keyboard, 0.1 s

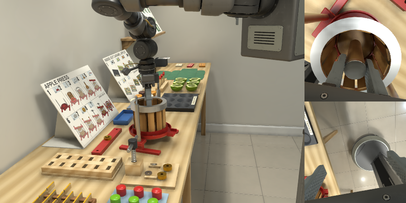R 459 66 1427, 0 100 0, 98 0 -18, 110. L -31 342 1121, 0 100 0, -11 0 99, 33. Base. Camera 511, -1 29 96, 100 5 0

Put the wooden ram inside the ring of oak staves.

L> f1 w1 z13
